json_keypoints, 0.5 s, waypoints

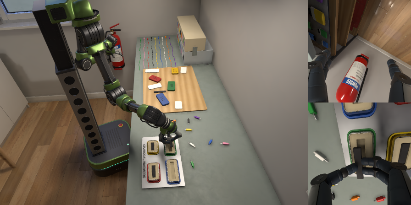R 321 -710 902, 8 -4 -100, -94 33 -9, 6, tips 0 -12 129, 12 12 131, -12 12 131. L 282 427 865, 33 35 -88, -94 6 -33, 126, tips 0 75 145, 12 -74 147, -12 -74 147. Base. Camera 21 -1331 1813, 25 70 -67, 92 -38 -6
{"right": {"points": [311.3, -705.4, 1021.7, 333.4, -714.7, 903.4, 308.6, -705.8, 901.0], "thumb": [0.0, -11.9, 129.1], "index": [11.5, 11.6, 130.5], "middle": [-11.5, 11.6, 130.5]}, "left": {"points": [241.5, 385.2, 970.8, 212.8, 431.1, 841.1, 350.3, 422.0, 889.9], "thumb": [0.0, 75.2, 145.4], "index": [11.5, -74.1, 146.5], "middle": [-11.5, -74.1, 146.5]}, "base": [0.0, 0.0, 0.000]}

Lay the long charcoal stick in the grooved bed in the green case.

{"right": {"points": [307.7, -708.7, 1017.6, 327.1, -716.6, 899.0, 308.3, -709.7, 897.2], "thumb": [0.0, 7.1, 114.1], "index": [11.5, -4.4, 120.5], "middle": [-11.5, -4.4, 120.5]}, "left": {"points": [241.7, 385.3, 970.7, 213.0, 431.2, 841.0, 350.4, 422.2, 889.7]}}
